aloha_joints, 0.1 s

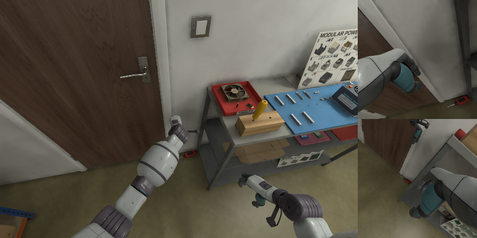R joints -21 17 18 125 38 -55 -24, 319 -354 679, -2 0 -100, 96 27 -2, 71, tips 21 13 153, 30 103 154, 6 104 155. L joints 37 2 -39 78 -27 -58 62, 743 -51 650, 23 -2 -97, -95 -20 -22, 22, tips 21 -37 153, 30 -79 155, 6 -79 154. Torso joints 507. Base. Head -6 52. Camera 172 -7 1471, 62 -6 -78, -10 -99 0
[0.642, 0.043, -0.675, 1.365, -0.475, -1.008, 1.075, 0.18, 0.021, -0.037, 0.153, 0.030, -0.079, 0.155, 0.006, -0.079, 0.154, -0.369, 0.294, 0.309, 2.188, 0.670, -0.968, -0.425, 0.59, 0.021, 0.013, 0.153, 0.030, 0.103, 0.154, 0.006, 0.104, 0.155, 0.507, 0.000, 0.000, 0.000, -0.101, 0.899]

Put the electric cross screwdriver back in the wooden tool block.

[0.678, 0.046, -0.671, 1.398, -0.482, -1.016, 1.068, 0.19, 0.022, -0.036, 0.153, 0.030, -0.079, 0.155, 0.006, -0.079, 0.155, -0.350, 0.325, 0.299, 2.199, 0.676, -0.926, -0.398, 0.59, 0.021, 0.012, 0.153, 0.030, 0.104, 0.154, 0.006, 0.104, 0.155, 0.484, 0.000, 0.000, 0.000, -0.098, 0.900]
